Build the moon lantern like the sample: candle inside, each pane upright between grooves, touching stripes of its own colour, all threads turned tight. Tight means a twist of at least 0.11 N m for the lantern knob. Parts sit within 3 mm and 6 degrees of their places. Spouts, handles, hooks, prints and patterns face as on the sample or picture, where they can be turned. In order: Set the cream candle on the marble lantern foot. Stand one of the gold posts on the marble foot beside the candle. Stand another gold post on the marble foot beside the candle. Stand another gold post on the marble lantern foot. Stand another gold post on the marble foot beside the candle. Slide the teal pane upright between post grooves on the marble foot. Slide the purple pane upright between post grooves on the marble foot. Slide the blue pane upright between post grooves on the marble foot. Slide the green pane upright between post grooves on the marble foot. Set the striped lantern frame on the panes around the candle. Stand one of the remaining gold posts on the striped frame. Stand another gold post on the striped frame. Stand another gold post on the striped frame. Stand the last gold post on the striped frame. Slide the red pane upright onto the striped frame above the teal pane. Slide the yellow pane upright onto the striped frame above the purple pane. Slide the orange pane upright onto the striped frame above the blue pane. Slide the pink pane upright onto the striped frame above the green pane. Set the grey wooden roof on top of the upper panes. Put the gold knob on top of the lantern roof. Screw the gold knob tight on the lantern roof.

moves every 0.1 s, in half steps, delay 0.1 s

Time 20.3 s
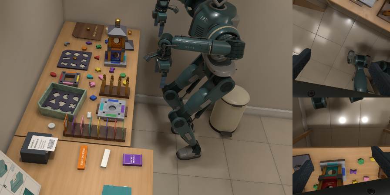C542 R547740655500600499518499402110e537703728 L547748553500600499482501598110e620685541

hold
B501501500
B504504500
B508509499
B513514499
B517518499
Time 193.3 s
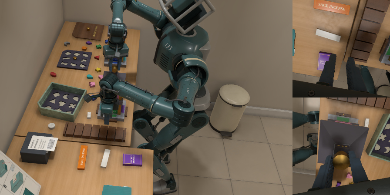C542 R491739554500600499403500474029e493684630 L489757486500600500503500600021e558705456

R500508500501606498500
R500508500501606498500
R500508500501606498500
R500508500501606498500
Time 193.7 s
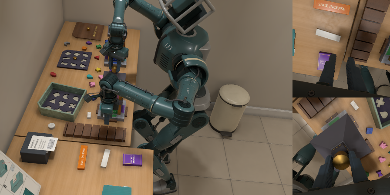C542 R491739554500600499413500549029e497678629 L489757486500600500503500600021e558705456

R500508500501606498500
R500508500501606498500e523472491
R500508500501608498500e525470490
R500508500501608498500e526472488
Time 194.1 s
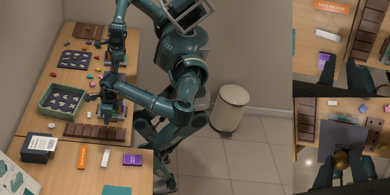C542 R491739554500600499473501596029e501672628 L489757486500600500503500600021e558705456

R500508500501606498500
R500508500501606498500
R500508500501606498500
R501508498501608498500
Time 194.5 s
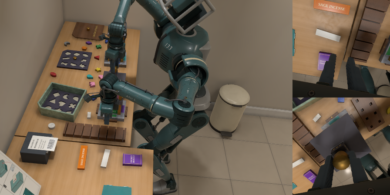C542 R491739554500600499549500587029e507666626 L489757486500600500503500600021e558705456

R501508498501600498500
R500508500501562498500
R500508500501524498500
hold
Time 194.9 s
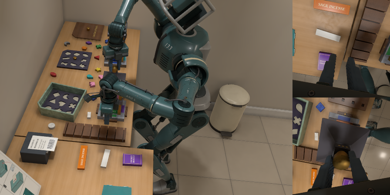C542 R491739554500600499592500540029e513662623 L489757486500600500503500600021e558705456

hold
R498500499500500500500
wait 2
R500500500
R500500500500500500510
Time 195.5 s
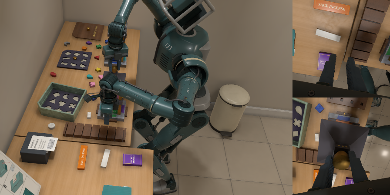C542 R491739554500600499592500538029e513662623 L489757486500600500503500600021e558705456

R500500500500500500508
R500502500500498500500
R500504500501464498500
R500506500501420498500
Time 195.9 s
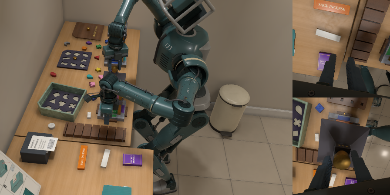C542 R491739554500600499591500541037e513662623 L489757486500600500503500600021e558705456

R500506500498396499500
R502504501497390500500
R500502500499388502500
R500500500500388500500
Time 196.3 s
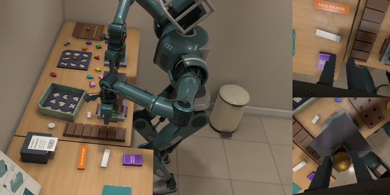C542 R491740554501600499537500593037e506667626 L489757486500600500503500600021e558705456

R500500500500390500500
R500500500500390500500e478524507
R500500500500390500500
R500500500498390499500
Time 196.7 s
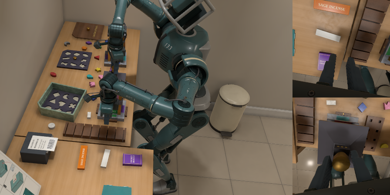C542 R491740554501600500457500590037e500674628 L489757486500600500503500600021e558705456

R500502500498390499500
R500500500500388500500
R501500498499388502500e486524501
R500500500498390499500
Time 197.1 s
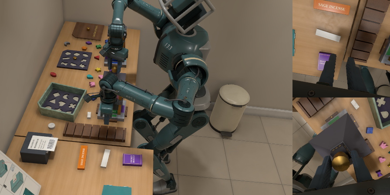C542 R491740554500600500405500530037e495680629 L489758486500600500503500600021e558705456

R500500500500390500500
R498500499500390500500
R500500500500390500500
R500500500498388499500e492520501
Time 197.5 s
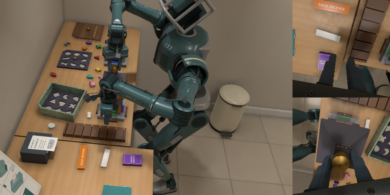C542 R491740554500600500413500451037e492686629 L489757486500600500503500600021e558705456

R500502500498388499500
R500500500500390500500
R500500500500390500500
R500500500500390500500
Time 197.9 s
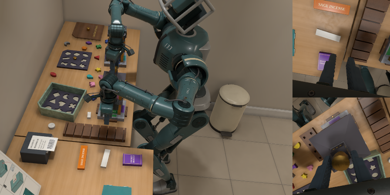C542 R491740554501600500477500403037e490691629 L489757486500600500503500600021e558705456

R500500500500388500500
R500500500500388500500e494516498
R500502500500390500500
R503502500498390499500
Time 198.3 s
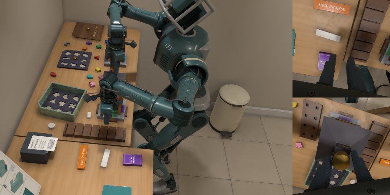C542 R491740554500600500556499417037e488695628 L489757486500600500503500600021e558705456

R500500500500390500500
R500500500500392500500
R500500500500424500500
R500500500
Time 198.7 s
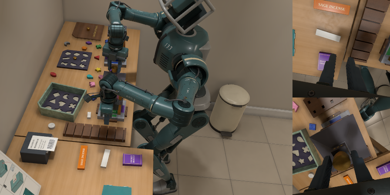C542 R491740554501600500598499480037e487699628 L489758486500600500503500600021e558705456

R500500500500494500500
hold
R500500500500500500463
hold
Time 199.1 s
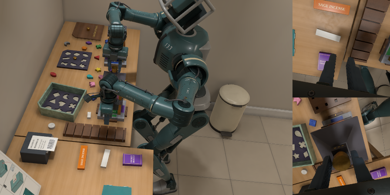C542 R491740554501600500599499487037e487700628 L489758486500600500503500600021e558705456

hold
hold
R500500500500504500500
R500500500500538500500e503486503
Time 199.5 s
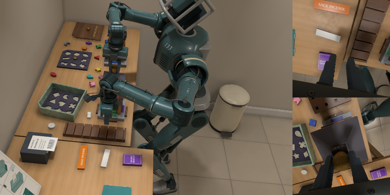C542 R491740554501600500599499487029e487700628 L489757486500600500503500600021e558705456

R500500500500580500500
R500500500500604500500
R500500500502610501500
R500500500502612501500
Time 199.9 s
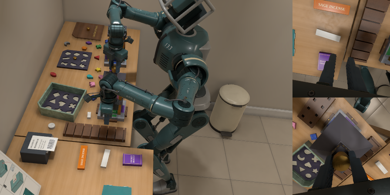C542 R491740554501600499575499434029e488697628 L489757486500600500503500600021e558705456

R500500500500612500500
R499500502500610500500
R500500500502610501500
R500500500503612500500e510474501
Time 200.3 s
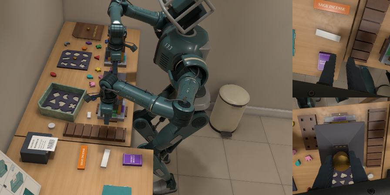C542 R491740554501600499502499400029e489694629 L489758486500600500503500600021e558705456

R500500500501612498500
R499502502500610500500
R500502500502610501500
R500500500503612500500
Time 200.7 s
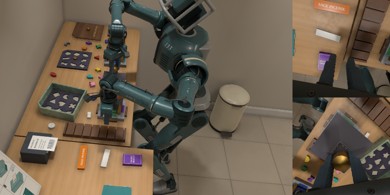C542 R491740554500600499428499430029e491689630 L489757486500600500503500600021e558705456

R500500500501610498500
R500502500501610498500e516472500
R500502500501612498500
R500502500501612498500
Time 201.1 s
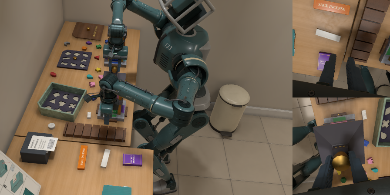C542 R491740554500600499400500505029e493683630 L489758487500600500503500600021e558705456

R500502500501612498500
R500502500501610498500
R500502500501610498500
R500502500501610498500e525468492
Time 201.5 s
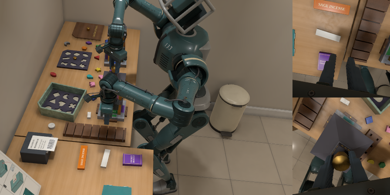C542 R491740554500600500436501577029e497678629 L489757486500600500503500600021e558705456

R500502500500612500500
R500502500500612500500
R500502500501610498500
R500502500501610498500
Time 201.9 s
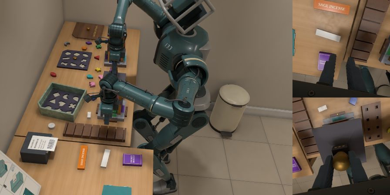C542 R491740554501600500513500599029e502671627 L489757486500600500503500600021e558705456

R500502500500612500500
R500502500502612501500
R498502499501608498500
R498500499501574498500
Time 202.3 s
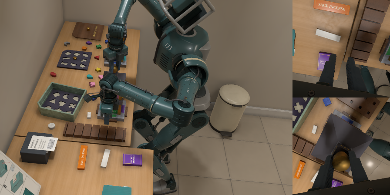C542 R491740554501600499581500558029e509665625 L489757486500600500503500600021e558705456

R500502500500530500500
R499502502500506500500
hold
hold
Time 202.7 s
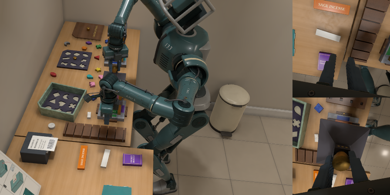C542 R491740554501600499593500537029e512663623 L489757486500600500503500600021e558705456

R500502500500498500510
R500502500500498500508
hold
hold
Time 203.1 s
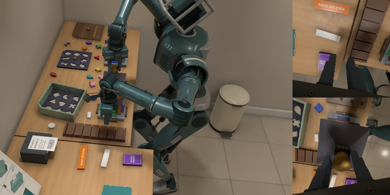C542 R491740554501600499593500538037e512663623 L489758486500600500503500600021e558705456

R500498500500496500500
R500498500500464500500
R500500500500422500500
R500500500500398500500
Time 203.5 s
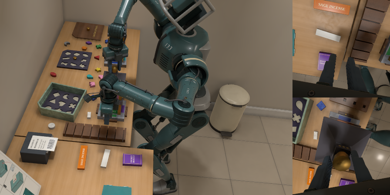C542 R491740554501600499584500554037e511664624 L489757486500600500503500600021e558705456

R500500500500392500500
R500500500500392500500e472524511
R500500500500392500500
R500500500498390499500
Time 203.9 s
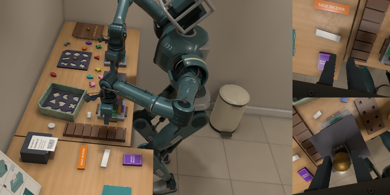C542 R491740554500600500520500598037e504670627 L489757486500600500503500600021e558705456

R500502500498390499500
R500500500500392500500
R500500500499392502500e483524504
R500500500497392500500
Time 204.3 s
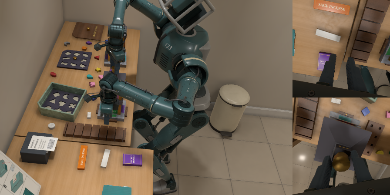C542 R491740554501600500443500582037e498676628 L489758486500600500503500600021e558705456

R500500500498392499500
R500500500500392500500
R500500500500392500500
R500500500500392500500e487522500
